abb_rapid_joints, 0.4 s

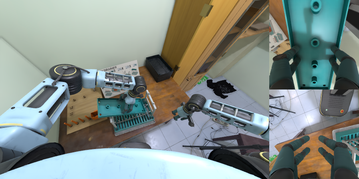R joints 31 74 -68 121 -122 68 134, 334 -300 209, 0 0 -100, -9 100 0, 22, tips 19 -19 131, 19 19 131, -19 19 131, -19 -19 131. L joints 80 11 -108 89 84 -97 99, 380 82 272, -14 44 -89, -95 -32 -1, 82, tips 19 51 133, 19 -47 133, -19 -47 133, -19 51 132. Torso joints 866. Base. Camera 126 1 835, 57 2 -82, 3 -100 0
T_ROB_R: MoveAbsJ [31.5,74.3,-67.7,120.6,-121.6,68.3,134.3], vmax, fine, tool0;
T_ROB_R: g_MoveTo 21.8;
T_ROB_R: Set_thumb [18.6,-19.0,131.1];
T_ROB_R: Set_index [18.6,18.9,130.9];
T_ROB_R: Set_middle [-18.6,19.2,130.9];
T_ROB_R: Set_ring [-18.6,-18.9,130.8];
T_ROB_L: MoveAbsJ [79.6,11.0,-108.1,88.9,83.8,-97.2,99.5], vmax, fine, tool0;
T_ROB_L: g_MoveTo 81.9;
T_ROB_L: Set_thumb [18.5,51.4,132.8];
T_ROB_L: Set_index [18.6,-46.7,133.3];
T_ROB_L: Set_middle [-18.6,-46.9,133.2];
T_ROB_L: Set_ring [-18.6,51.1,132.4];
Set_torso [866.3];
Set_base [0.0,0.0,0.0];

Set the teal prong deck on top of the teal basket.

T_ROB_R: MoveAbsJ [31.4,74.4,-67.7,120.6,-121.7,68.3,134.3], vmax, fine, tool0;
T_ROB_R: g_MoveTo 21.9;
T_ROB_R: Set_thumb [18.6,-19.0,130.3];
T_ROB_R: Set_index [18.6,19.6,130.9];
T_ROB_R: Set_middle [-18.6,19.4,130.9];
T_ROB_R: Set_ring [-18.6,-19.7,130.8];
T_ROB_L: MoveAbsJ [81.0,16.7,-105.4,96.1,82.6,-93.3,100.2], vmax, fine, tool0;
T_ROB_L: g_MoveTo 111.7;
T_ROB_L: Set_thumb [17.6,89.1,116.3];
T_ROB_L: Set_index [18.6,-97.8,107.3];
T_ROB_L: Set_middle [-18.6,-97.9,107.2];
T_ROB_L: Set_ring [-18.6,97.3,107.4];
Set_base [0.1,0.0,0.0];
